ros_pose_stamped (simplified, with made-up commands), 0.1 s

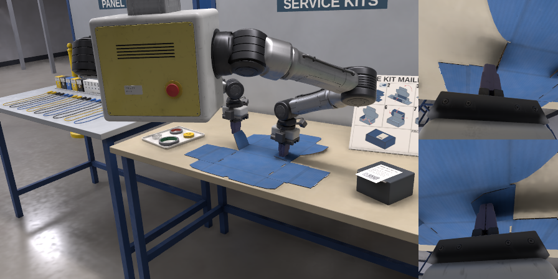R 438 -283 821, 4 9 -99, -42 -90 -10, 0. L 535 -80 873, -1 0 -100, -42 -91 1, 0. Base. Camera -1055 -441 1416, 90 27 -33, 26 -96 -7
right_pose: {position: {x: 0.4379, y: -0.2831, z: 0.8211}, orientation: {x: -0.975, y: 0.214, z: -0.011, w: 0.050}}
right_gripper: {position: 0.0000}
left_pose: {position: {x: 0.5352, y: -0.0797, z: 0.8731}, orientation: {x: 0.976, y: -0.216, z: -0.003, w: 0.002}}
left_gripper: {position: 0.0000}
base: {forward: 0.0000, left: 0.0000, turn_left: 0.000}

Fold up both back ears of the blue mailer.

right_pose: {position: {x: 0.4365, y: -0.2802, z: 0.8104}, orientation: {x: -0.976, y: 0.213, z: -0.009, w: 0.050}}
right_gripper: {position: 0.0050}
left_pose: {position: {x: 0.5197, y: -0.1105, z: 0.8701}, orientation: {x: 0.976, y: -0.216, z: -0.007, w: 0.022}}
